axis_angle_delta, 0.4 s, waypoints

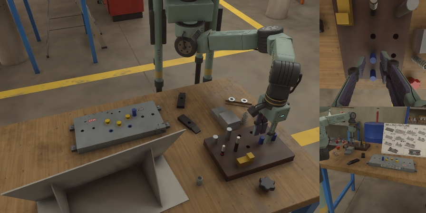R 760 179 73, 0 0 -100, -97 -25 0, 32. Base. Camera 1359 -198 731, -76 3 -65, 6 100 -2

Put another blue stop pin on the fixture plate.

position: 0.0 -0.1 -1.3; rotation: -0.89 -0.41 -0.18 0.1
base: 0.0 0.0 0.0
